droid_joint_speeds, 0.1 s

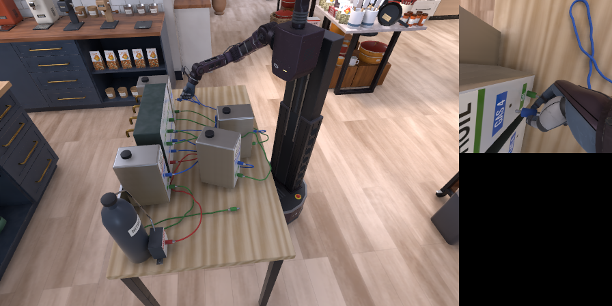R joints -4 53 0 89 57 -49 145, 490 -420 995, 88 36 -32, -17 -39 -91, 4, tips 11 28 105, 13 50 106, 6 38 52, -9 36 47, -19 35 43. Torso joints 851. Base. Camera 961 800 1830, -39 -58 -71, -83 56 0

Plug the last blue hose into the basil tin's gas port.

[0.19, -0.01, -0.09, -0.01, -0.13, -0.28, 0.30, 1.00, 0.000, 0.000, 0.000, 0.000, 0.000, 0.000, 0.000, 0.000, 0.000, 0.000, 0.000, 0.000, 0.000, 0.000, 0.000, 0.000, 0.000, 0.000, 0.00]
